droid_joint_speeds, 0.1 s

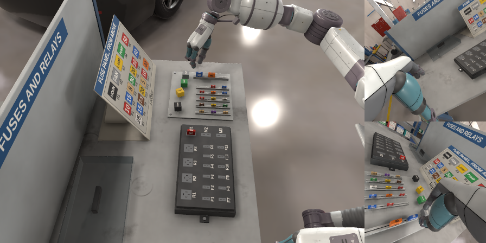R joints 111 82 -63 86 117 -72 -47, 703 -587 83, 6 6 -100, 67 74 8, 9, tips 21 37 153, 23 79 155, 9 54 92. L joints 151 70 -67 136 -84 101 -114, 501 247 288, 0 0 -100, -100 0 0, 119, tips 22 14 152, 30 -130 154, 6 -130 154. Torso joints 279. Camera 740 411 905, 1 -63 -77, -100 -4 1

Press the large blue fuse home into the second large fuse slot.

[-0.02, -0.07, 0.02, -0.12, 0.15, -0.20, -0.36, 0.92, 0.000, 0.000, 0.000, 0.000, 0.000, 0.000, 0.000, 0.000, 0.000, 0.00, 0.00, 0.00, 0.00, 0.00, 0.00, 0.00, 0.00, 0.000, 0.000, 0.000, 0.000, 0.000, 0.000, 0.000, 0.000, 0.000, 0.000]
